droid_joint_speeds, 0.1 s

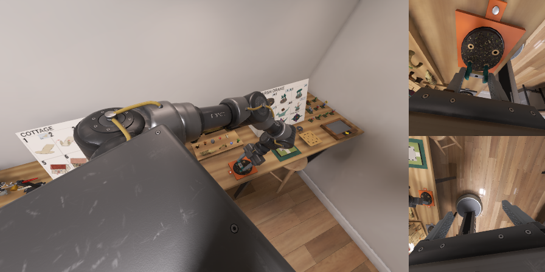R joints 131 33 -122 104 -75 31 156, 513 -280 449, 0 0 -100, 0 -100 0, 110. L joints 77 -1 -132 50 -74 33 -57, 473 181 58, -48 17 -86, -32 -95 -1, 50. Torso joints 921. Base. Head 50 53. Camera 98 57 759, 39 47 -80, 77 -64 0

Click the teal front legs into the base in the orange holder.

[0.00, 0.00, 0.00, -0.01, 0.00, 0.00, -0.01, 0.00, -0.06, -0.06, -0.08, -0.15, 0.03, 0.06, -0.06, 0.64, -0.001, 0.000, 0.000, 0.00, 0.00, 0.00]
